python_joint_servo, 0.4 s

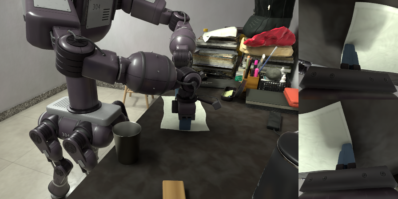R joints 62 52 -59 80 69 -76 21, 684 -277 764, 1 1 -100, 31 -95 0, 0. L joints 83 29 -86 86 72 -71 -84, 594 -12 764, 0 0 -100, 33 -95 0, 0. Torso joints 188. Camera 823 -959 1172, -34 85 -41, 93 37 0
right.servo_j([1.090, 0.908, -1.029, 1.388, 1.211, -1.328, 0.361])
right.gripper.move(0.000)
left.servo_j([1.445, 0.513, -1.503, 1.501, 1.258, -1.243, -1.459])
left.gripper.move(0.000)
torso.move(0.188)

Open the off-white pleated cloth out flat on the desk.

right.servo_j([1.094, 0.917, -1.024, 1.404, 1.214, -1.338, 0.368])
left.servo_j([1.450, 0.522, -1.501, 1.515, 1.264, -1.250, -1.455])
